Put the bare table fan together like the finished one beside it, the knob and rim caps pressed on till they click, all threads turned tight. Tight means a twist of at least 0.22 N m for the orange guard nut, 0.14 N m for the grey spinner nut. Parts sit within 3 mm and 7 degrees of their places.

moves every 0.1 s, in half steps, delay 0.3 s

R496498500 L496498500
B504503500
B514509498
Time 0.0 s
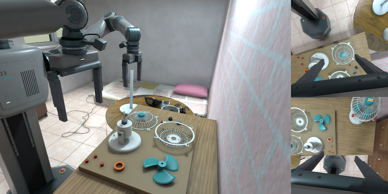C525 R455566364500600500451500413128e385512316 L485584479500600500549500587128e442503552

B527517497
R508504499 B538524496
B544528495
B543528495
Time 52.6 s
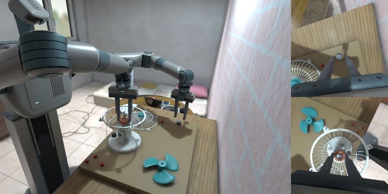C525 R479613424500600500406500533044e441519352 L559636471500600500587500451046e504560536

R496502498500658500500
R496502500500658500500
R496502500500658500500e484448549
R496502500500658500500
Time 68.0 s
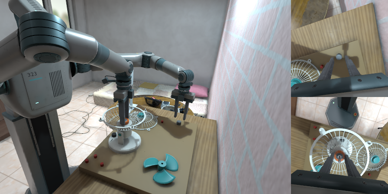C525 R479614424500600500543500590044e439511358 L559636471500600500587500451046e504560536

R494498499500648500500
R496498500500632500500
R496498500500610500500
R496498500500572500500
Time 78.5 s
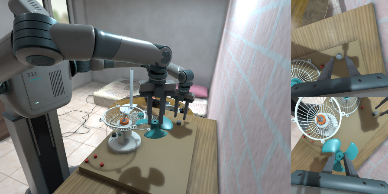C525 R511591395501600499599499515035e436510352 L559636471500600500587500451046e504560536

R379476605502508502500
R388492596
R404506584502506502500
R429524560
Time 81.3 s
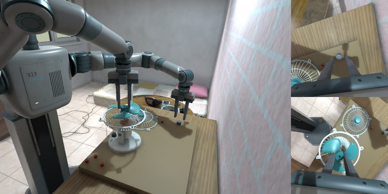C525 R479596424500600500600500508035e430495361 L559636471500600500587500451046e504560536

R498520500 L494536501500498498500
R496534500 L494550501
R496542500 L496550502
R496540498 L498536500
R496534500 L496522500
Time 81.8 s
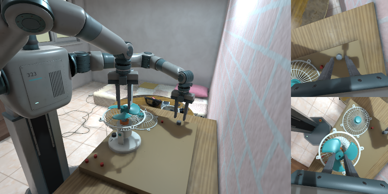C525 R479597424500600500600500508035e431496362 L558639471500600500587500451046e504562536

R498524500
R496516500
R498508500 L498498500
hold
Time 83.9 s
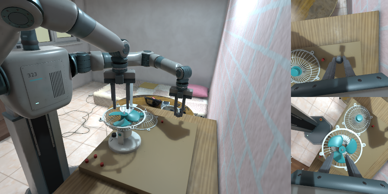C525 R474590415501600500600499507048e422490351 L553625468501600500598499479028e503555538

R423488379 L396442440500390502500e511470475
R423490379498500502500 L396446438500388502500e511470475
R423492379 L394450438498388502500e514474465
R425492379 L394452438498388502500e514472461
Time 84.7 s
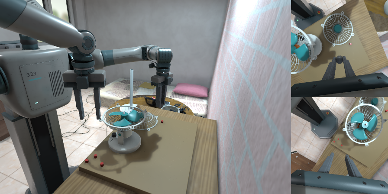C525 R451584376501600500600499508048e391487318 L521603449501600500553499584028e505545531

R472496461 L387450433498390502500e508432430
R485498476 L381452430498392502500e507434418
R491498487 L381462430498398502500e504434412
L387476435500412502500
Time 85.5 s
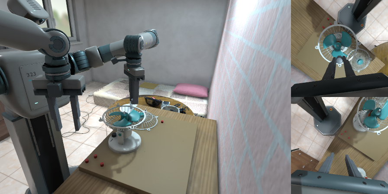C525 R442583361500600500600500508048e380490309 L486590428501600500444500583028e507521508

L490524497
L496516500
hold
hold
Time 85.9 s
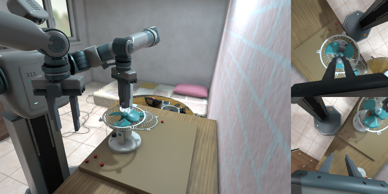C525 R442583361500600500600500508048e380490309 L479594424500600500431500572028e508521503

hold
hold
hold
hold
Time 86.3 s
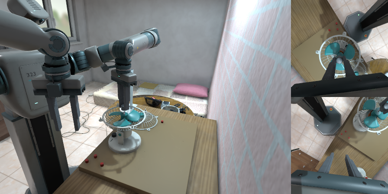C525 R442583361500600500600500508048e380490309 L479596423500600500430500572028e508522503

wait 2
L496506504
L495514506
L495520506
L498518504
L498516502
L498514500
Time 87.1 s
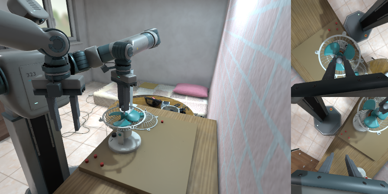C525 R442583361500600500600500508048e380490309 L479598424500600500430500572028e508523503

L496512500
L496510502500504500500
L498506502500520500500
L498502502500544500500
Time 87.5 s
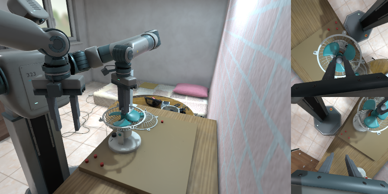C525 R442583361500600500600500508048e380490309 L479601424500600500430500572028e509525503

L498500502500580498500e504514496
L498502502500614500500
L498502502500636500500
L498502502500646500500e507524495
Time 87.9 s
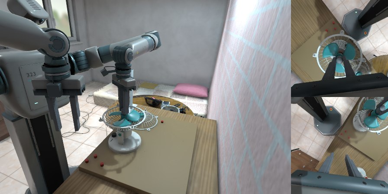C525 R442583361500600500600500508048e380490309 L479601424500600500446500584028e509526503

L498502502500650500500
L498502502500652500500
L498502502500652500500
L498502502500652500500
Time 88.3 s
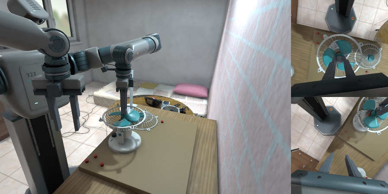C525 R442583361500600500600500508048e380490309 L479601424500600500520500598028e510530503

L498502502500652500500e507528495
L498502502500652500500
L498502502500652500500
L498502502500652500500
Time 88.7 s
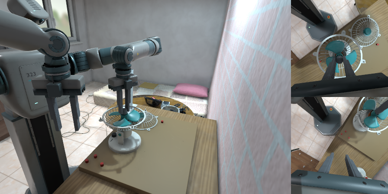C525 R442583361500600500600500508048e380490309 L479601424500600500587500550028e512534502

L498502502500652500500e505524494
L498502502500654500500
L498502502500654500500
L498502502500652500500
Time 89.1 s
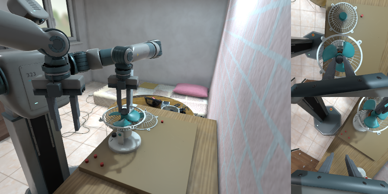C525 R442583361500600500600500508048e380490309 L479601424500600500595500469028e512538501

L498502502500652500500
L498502502500652500500e503526492
L496502502500652500500
L496502502500652500500
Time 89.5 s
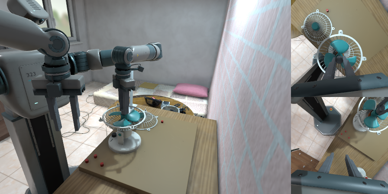C525 R442583361500600500600500508048e380490309 L479601424500600500539500408028e513542501

L496502502500652500500
L496502502500652500500e502522496
L496502502500652500500
L496502502502652500500
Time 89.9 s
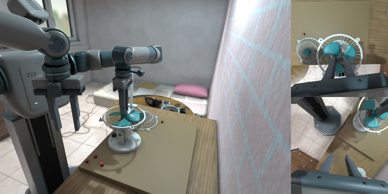C525 R442583361500600500600500508048e380490309 L479601424501600500458500409028e514546500

L496502502502652500500
L496502502502640500500
L496502502500620500500
L496502502500584500500
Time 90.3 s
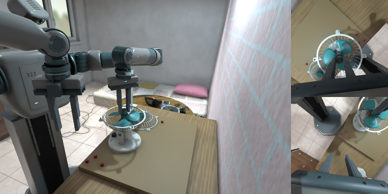C525 R442583361500600500600500508048e380490309 L479601424500600500404500471028e514549499

hold
hold
hold
hold
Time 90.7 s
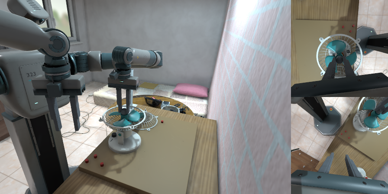C525 R442583361500600500600500508048e380490309 L479601424500600500403500524028e514552499

hold
L498498500
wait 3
L498500502500482500512
L498502502500460500500
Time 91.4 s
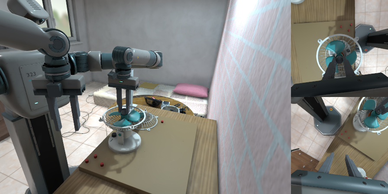C525 R442583361500600500600500508048e380490309 L479601424500600500404500527028e514552499

L498502502502422500500
L498500502500388500500
L498498502500366500500
L498498502500356500500e497478506
L498498502500352500500
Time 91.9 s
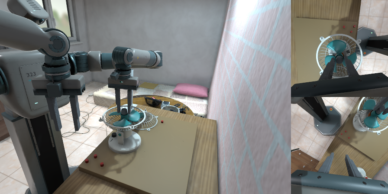C525 R442583361500600500600500508048e380490309 L479602424500600500400500501040e514551499

L498496500500352498500
L498498500500352500500
L498498500500352500500e498478504
L498498502500350500500
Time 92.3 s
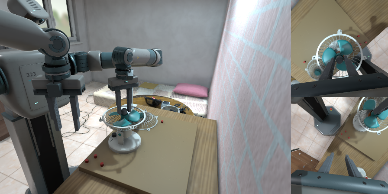C525 R442583361500600500600500508048e380490309 L479602424500600500430500429040e514548500

L498498502500350500500
L498498502500350500500
L498498500500352500500e496476502
L498498500500352500500
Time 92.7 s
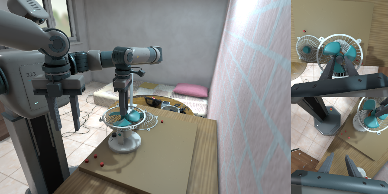C525 R442583361500600500600500508048e380490309 L479602424500600500505500400040e513544501

L498496500500352500500
L496498502500350500500
L496498502500350500500
L498498502500352500500e496476504
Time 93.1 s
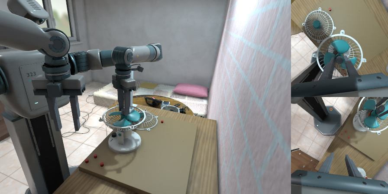C525 R442583361500600500600500508048e380490309 L479602424500600500577500437040e513540501

L498498500500352500500
L498498500500352500500
L498498500500350500500
L498498500500350500500e494474501
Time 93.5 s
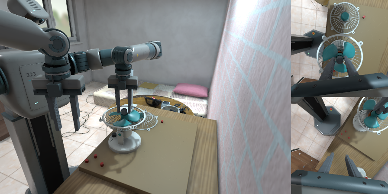C525 R442583361500600500600500508048e380490309 L479602424500600500599500515040e512537502

L498498500500350500500
L498498502500352500500
L498498502500352500500
L498496502500352500500e494474501
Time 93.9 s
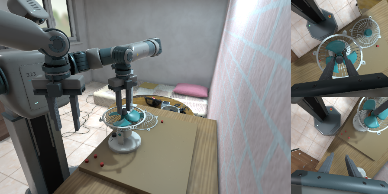C525 R442583361500600500600500508048e380490309 L479602424500600500555500583040e511533502

L498498500500354500500
L498498500498370500500
L498498500500392500500
L498498500500428500500
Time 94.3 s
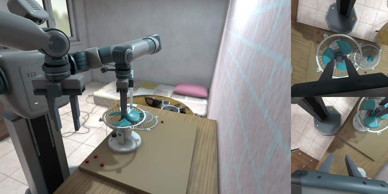C525 R442583361500600500600500508048e380490309 L479602424500600501476499597040e510528502

hold
hold
L498498502
hold
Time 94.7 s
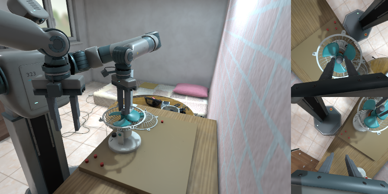C525 R442583361500600500600500508048e380490309 L479602424500600500427500569040e510526502

hold
hold
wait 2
L498500502
hold
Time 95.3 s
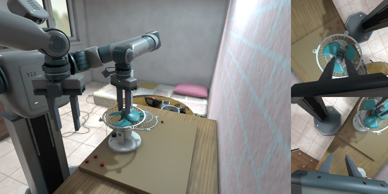C525 R442583361500600500600500508048e380490309 L479602424500600501425499566040e509526503

hold
L498498502500518498460
L498498502500542498500
L496498502500580500500e504512500
L496498502500612500500
L496498502500634500500
L496498502500644500500
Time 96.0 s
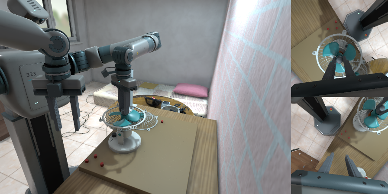C525 R442583361500600500600500508048e380490309 L479602424500600500439500579028e510527503

L496498502500648500500e506526497
L496498504500650500500
L496498504500650500500
L496498504500650500500
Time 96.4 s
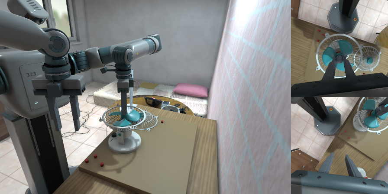C525 R442583361500600500600500508048e379490309 L479602424501600500511500599028e511531502

L496498504500650500500e506526499
L496498504502652500500
L496498504502652500500
L496498504502650500500
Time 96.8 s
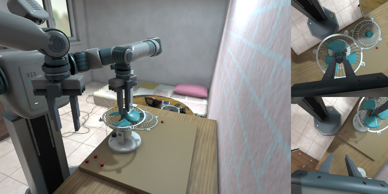C525 R442583361500600500600500507048e379490309 L479602424501600500581499559028e512535502

L497498506502650500500e504524496
L497498506502650500500
L497498506502650500500
R498498502 L497498506502650500500
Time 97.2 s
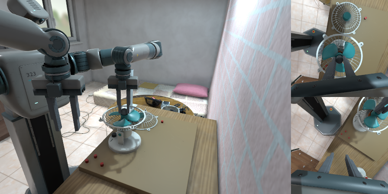C525 R442583361500600500600500508048e380490309 L479602424500600500598500479028e513539502

L498498504502650500500e505522494
L498498504500650500500
L498498504500650498500
L500498504500650498500
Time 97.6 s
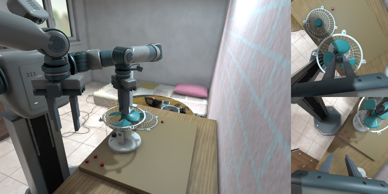C525 R442583361500600500600500508048e380490309 L479602424500600500551500414028e513543501

L500498504500650498500e503524494
L500498504500650500500
L498498504500650500500
L498498502500650500500e503522494
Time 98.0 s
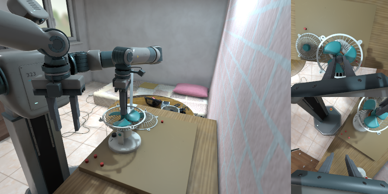C525 R442583361500600500600500508048e379490309 L479602424500600500470500405028e514547500

L498498502500650500500
L498498502500648500500
L498498502500632500500e501516494
L498498502500608500500
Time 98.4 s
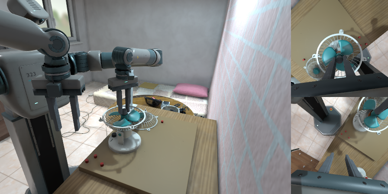C525 R442583361500600500600500508048e379490309 L479602424500600500409500458028e514550499

L498498502500572500500
hold
hold
hold
